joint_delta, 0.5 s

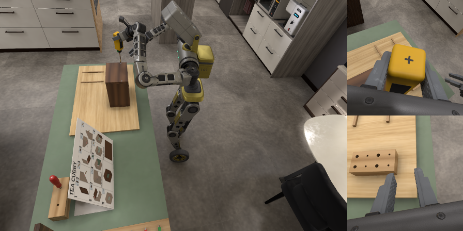R joints 37 83 -52 125 49 -39 -142, 464 -298 992, 70 23 -67, 31 -95 0, 29. L joints 95 22 -53 102 -117 86 40, 507 -5 1309, 69 -46 -56, -56 -83 0, 42. Torso joints 462. Base. Camera 297 1195 2019, -12 -63 -77, -99 6 11

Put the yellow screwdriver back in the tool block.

R499499500501497499502500 L537550541499550545479490 B500500500
